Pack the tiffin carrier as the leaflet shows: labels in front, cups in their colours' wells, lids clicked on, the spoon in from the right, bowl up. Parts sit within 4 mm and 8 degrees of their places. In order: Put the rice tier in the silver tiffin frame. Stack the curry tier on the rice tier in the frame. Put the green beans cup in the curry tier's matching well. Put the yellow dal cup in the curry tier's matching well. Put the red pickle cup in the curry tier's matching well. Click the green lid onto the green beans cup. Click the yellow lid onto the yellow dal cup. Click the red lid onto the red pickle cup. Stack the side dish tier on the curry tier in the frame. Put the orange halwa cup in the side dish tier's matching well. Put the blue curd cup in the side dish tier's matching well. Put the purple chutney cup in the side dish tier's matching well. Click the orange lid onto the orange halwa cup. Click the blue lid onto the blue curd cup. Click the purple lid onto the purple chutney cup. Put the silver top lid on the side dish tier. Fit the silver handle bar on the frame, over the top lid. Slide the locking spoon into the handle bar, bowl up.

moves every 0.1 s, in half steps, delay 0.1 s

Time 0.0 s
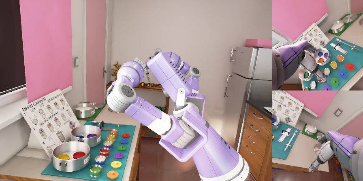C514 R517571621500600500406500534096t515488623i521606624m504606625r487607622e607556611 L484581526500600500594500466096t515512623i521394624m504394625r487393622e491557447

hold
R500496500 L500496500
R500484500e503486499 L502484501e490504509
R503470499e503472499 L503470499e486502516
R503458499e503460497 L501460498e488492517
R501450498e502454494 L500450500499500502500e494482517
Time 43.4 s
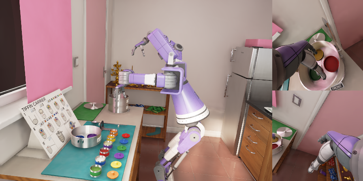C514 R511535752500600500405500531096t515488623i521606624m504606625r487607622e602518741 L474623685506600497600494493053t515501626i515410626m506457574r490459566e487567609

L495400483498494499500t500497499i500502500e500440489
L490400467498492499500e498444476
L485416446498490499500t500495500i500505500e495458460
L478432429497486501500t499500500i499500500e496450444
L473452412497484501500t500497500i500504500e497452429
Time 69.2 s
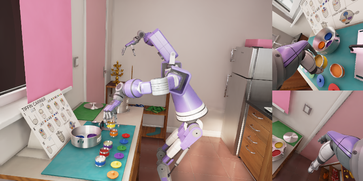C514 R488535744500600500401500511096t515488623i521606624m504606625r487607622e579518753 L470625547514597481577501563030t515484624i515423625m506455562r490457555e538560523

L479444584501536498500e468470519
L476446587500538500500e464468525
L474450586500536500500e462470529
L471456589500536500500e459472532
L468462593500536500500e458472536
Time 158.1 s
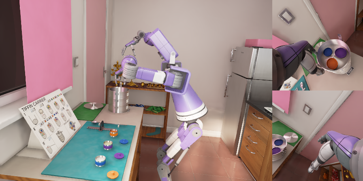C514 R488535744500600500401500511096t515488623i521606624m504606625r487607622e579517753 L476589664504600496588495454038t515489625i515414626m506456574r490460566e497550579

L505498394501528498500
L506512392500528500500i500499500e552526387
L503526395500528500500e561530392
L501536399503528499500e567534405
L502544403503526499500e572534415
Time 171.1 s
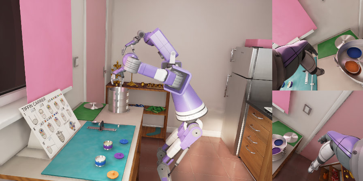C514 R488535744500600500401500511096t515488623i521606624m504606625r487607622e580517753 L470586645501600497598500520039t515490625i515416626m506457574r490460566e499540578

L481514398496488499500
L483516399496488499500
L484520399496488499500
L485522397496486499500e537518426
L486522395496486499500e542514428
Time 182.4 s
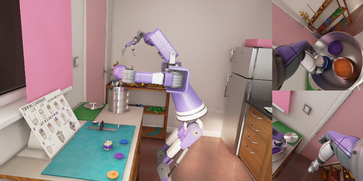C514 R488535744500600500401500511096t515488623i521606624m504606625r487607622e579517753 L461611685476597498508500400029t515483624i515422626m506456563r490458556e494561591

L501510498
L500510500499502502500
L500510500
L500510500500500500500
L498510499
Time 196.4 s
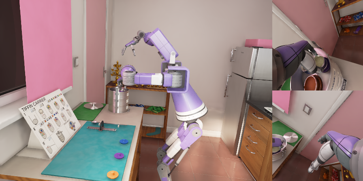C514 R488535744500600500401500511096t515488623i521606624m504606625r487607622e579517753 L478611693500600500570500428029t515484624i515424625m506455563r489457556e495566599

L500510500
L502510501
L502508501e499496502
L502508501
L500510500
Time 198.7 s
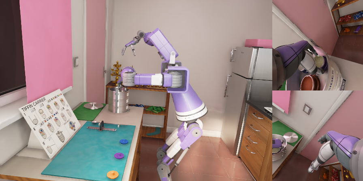C514 R488535744500600500401500511096t515488623i521606624m504606625r487607622e579517753 L478614693500600500570500428038t515490624i515417625m506456565r489458558e495567599

Lm500500505r500501505
Lm500499504r500500504
L500496500
L500476500t500499500m500500501
L499452497498498499500
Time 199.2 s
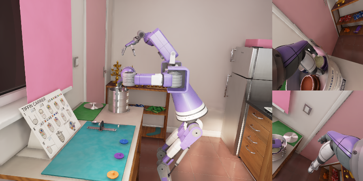C514 R488535744500600500401500511096t515488623i521606624m504606625r487607622e579517753 L478614693500600500570500428040t515491624i515416625m506456574r490460566e495567599

L499430485499492497500
L497420467501484498500
L492426438500474500500e501454456
L490444414500468500500e503460437
L489460403500468500500e506472428
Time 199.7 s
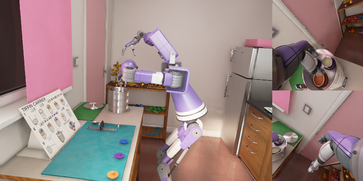C514 R488535744500600500401500511096t515488623i521606624m504606625r487607622e579517753 L477597685500600500578500437039t515490624i515416625m506456574r490460566e495557594

L488468396498468499500e509480425
L486476394498468499500e514484424
L486482395498470499500e518488424
L484486393498470499500
L483490390498468499500
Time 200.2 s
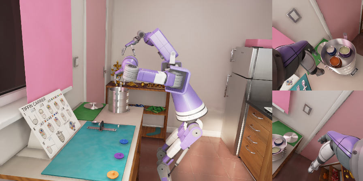C514 R488535744500600500401500511096t515488623i521606624m504606625r487607622e579517753 L474588658500600500593500463039t515490624i515416625m506456574r490460566e498552573

L483496390498468499500
L484500395498470499500
L483504392498470499500e538506427
L484508395500470500500e543504430
L483510392500470500500e547510432
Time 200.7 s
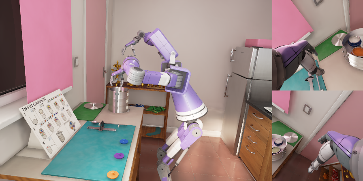C514 R488536744500600500401500511096t515488623i521606624m504606625r487607622e579517753 L470587628500600500600500491039t515490624i515416625m506456574r490460566e507553552

L484512395498470499500e546512440
L484518395499470497500e549510445
L482516394498470499500e550512448
L484518393498472499500e551516452
L486522394498472499500e552516455
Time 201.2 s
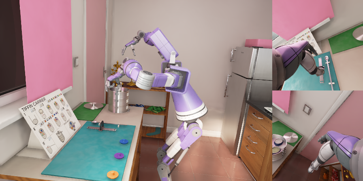C514 R488535744500600500401500511096t515488623i521606624m504606625r487607622e580517753 L465590599500600500598500520039t515490624i515416625m506456574r490460566e520556536

L486520394499472502500e552514461
L488524396500472500500e550512465
L488526394500472500500
L491524397499474502500
L494526396497474501500
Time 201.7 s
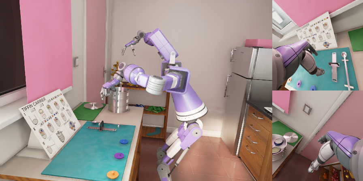C514 R488535744500600500401500511096t515488623i521606624m504606625r487607622e579517753 L462597570501600500590499544039t515490624i515416625m506456574r490460566e534560525

L495528394498474499500
L494528396500476500500
L498530396500476500500
L501530394497476501500
L504528398497478501500
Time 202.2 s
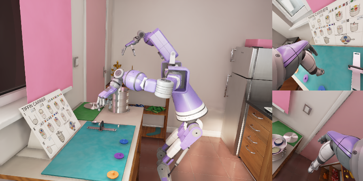C514 R488535744500600500401500511096t515488623i521606624m504606625r487607622e579517753 L460605541501600500576499564039t515490624i515416625m506456574r490460566e545563520

L507532396500478500500
L509532395500478500500
L513532396499480502500
L518530400499482502500
L522530400499484502500
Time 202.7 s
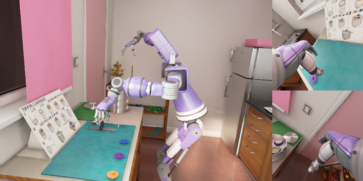C514 R488535744500600500401500511096t515488623i521606624m504606625r487607622e579517753 L463613513501600500562499578039t515490624i515416625m506456574r490460566e552564518

L525530399497484501500
L528532402498486499500
L532532403500486500500
L535532406499488502500
L537534405497488501500
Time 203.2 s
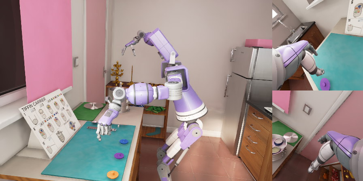C514 R488535744500600500401500511096t515488623i521606624m504606625r487607622e579517753 L470622485501600500550499587039t515490624i515416625m506456574r490460566e557564517

L539534406498488499500
L542536409500488500500
L542540415499488502500
L542544422497488501500
L529546449498492499500
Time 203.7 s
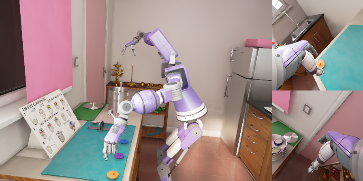C514 R488535744500600500401500511096t515488623i521606624m504606625r487607622e579517753 L481632460501600500540499592039t515490624i515416625m506456574r490460566e556566517

L512544479500494500500
L501526496
hold
hold
hold
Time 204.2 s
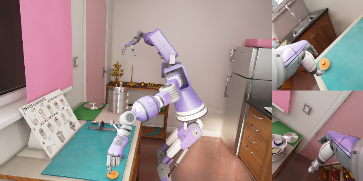C514 R488535744500600500401500511096t515488623i521606624m504606625r487607622e579517753 L485640453500600500535500594039t515490624i515416625m506456574r490460566e552569518

hold
hold
hold
L497516501t500495500i500506500
L494530500499500502500t500489500i500512500
L494534500t500489500i500512500
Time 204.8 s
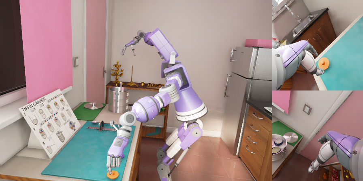C514 R488535744500600500401500511096t515488623i521606624m504606625r487607622e579517753 L485642453500600500535500594035t515488624i515419625m506456574r490460566e551569518

L498528499t500490500i500507500
L497518501t500498500i500505500
L500506500t500498500
Li500502500
Lt501491498i501508498m500500499r500500499
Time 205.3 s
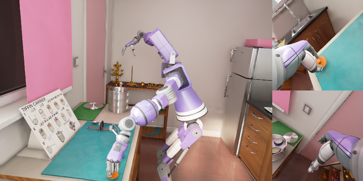C514 R488535744500600500401500511096t515488623i521606624m504606625r487607622e579517753 L484647453500600500535500594019t515478625i515431625m506457574r490460566e549572519

Lt500496500i500504500m500500501r500499500
Lt500496500i500503500m500500501
Lt499499501i499501501r500500501
Lt500497500i500504500
Lt500496500i500504500
Lt500495500i501505500
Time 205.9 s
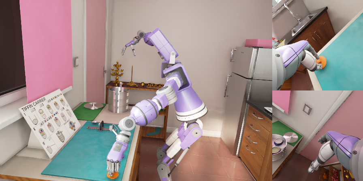C514 R488535744500600500401500511096t515488623i521606624m504606625r487607622e579517753 L484647453500600500535500594010t515471624i515436625m506457574r490460566e549572519

Li501504500
Lt500496500i501505500
Lt500495500i500501500
Lt500495499i500504499m500500499r500500499
Lt501492497i501509497m500500497r500500497
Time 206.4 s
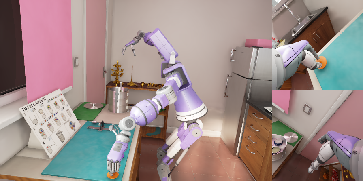C514 R488535744500600500401500511096t515488623i521606624m504606625r487607622e579517753 L484647453500600500535500594003t515467625i516441626m506457574r490460566e549572519

Lt501489496i502512496
Lm500500497r500500497
Lt501488497i502512496m500500497r500500497
Lm500500497r500500497
Lm500500497r500500497
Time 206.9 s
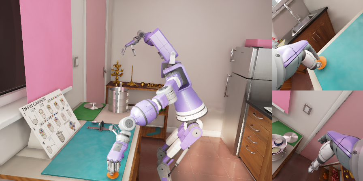C514 R488535744500600500401500511096t515488623i521606624m504606625r487607622e579517753 L484647453500600500535500594001t515465624i516442625m506456570r490460562e549572519

hold
Lt501488496m500500497r500499497
hold
Lm500500497r500499498
L500498500
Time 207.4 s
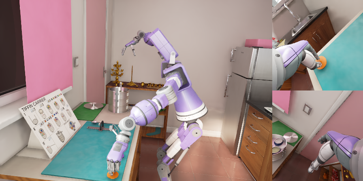C514 R488535744500600500401500511096t515488623i521606624m504606625r487607622e579517753 L484647453500600500535500594001t515465624i516442626m507456566r490459558e549572519

L500480500m500499498r500499499
L498462506
L488456528
L476456555
L469458578
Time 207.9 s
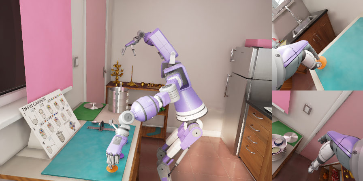C514 R488535744500600500401500511096t515488623i521606624m504606625r487607622e579517753 L482640457500600500535501594002t515465624i516442626m507455564r490458556e552569518

L466460590501498498500
L465462594
L464466596502498501500
L466466598
L468466599
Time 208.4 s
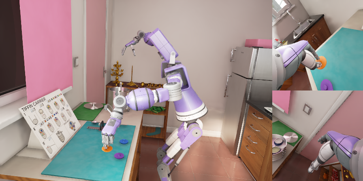C514 R488535744500600500401500511096t515488623i521606624m504606625r487607622e579517753 L473629482499600499534501594002t515465624i516442626m507455564r490458556e556565517

L469468599
L471470600501502498500
L473468601501504498500
L475468601503506499500
L477468602503508499500e462498512
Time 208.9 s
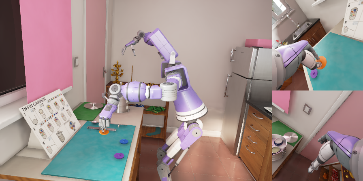C514 R488535744500600500401500511096t515488623i521606624m504606625r487607622e579517753 L465620509499600499536501593002t515465624i516442626m507455564r490458556e550566518

L481468602501510498500
L485468605501514498500
L490472602501518498500
L493468604501520498500
L498468603501522498500
